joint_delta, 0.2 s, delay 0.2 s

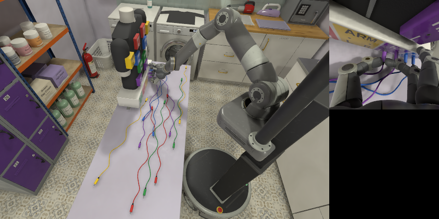R joints 12 60 27 97 26 -19 5, 791 141 50, 65 22 -73, 70 -54 47, 4, tips 0 -16 159, 30 94 176, 0 11 161, -30 95 177. Torso joints 860. Base. Camera -100 689 887, 51 -39 -76, -58 -82 3

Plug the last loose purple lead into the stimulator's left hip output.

R490502495490505505498496t500520487i500500500m500471478r500500500 B500500500
